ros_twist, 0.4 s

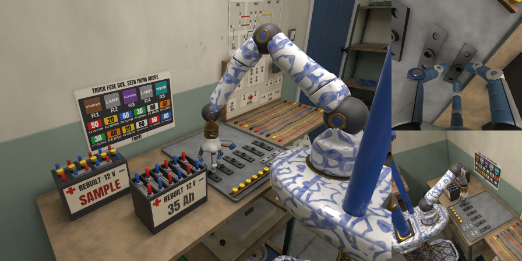R 478 144 51, 0 0 -100, -1 100 0, 37, tips 0 -27 146, 23 13 147, -23 13 147. Base. Camera -182 729 666, 71 -55 -45, -63 -78 -4

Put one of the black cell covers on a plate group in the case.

twist: {linear: {x: 0.034, y: -0.051, z: 0.002}, angular: {x: 0.00, y: 0.00, z: 0.00}}
gripper: {position: 0.037}
thumb: {thumb_x: 0.000, thumb_y: 0.000, thumb_z: 0.000}
index: {index_x: 0.000, index_y: 0.000, index_z: 0.000}
middle: {middle_x: 0.000, middle_y: 0.000, middle_z: 0.000}
cmd_vel: {linear: {x: -0.031, y: 0.049}, angular: {z: 0.004}}
